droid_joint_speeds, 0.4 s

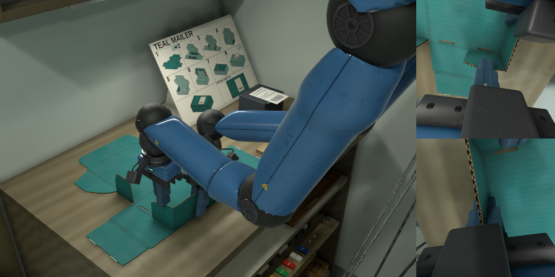R joints -26 20 65 17 -79 -65, 494 60 21, -4 31 -95, 100 -2 -5, 10. L joints -8 16 84 3 -98 -83, 533 138 83, 2 -5 -100, -100 3 -2, 0. Torso joints 744. Base. Camera -90 706 774, 55 -65 -53, -77 -64 -1

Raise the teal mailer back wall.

[0.00, 0.05, -0.19, 0.01, 0.12, -0.04, 0.90, 0.03, 0.23, -0.05, -0.02, 0.07, -0.03, 0.58, 0.001, -0.001, 0.000, 0.001]
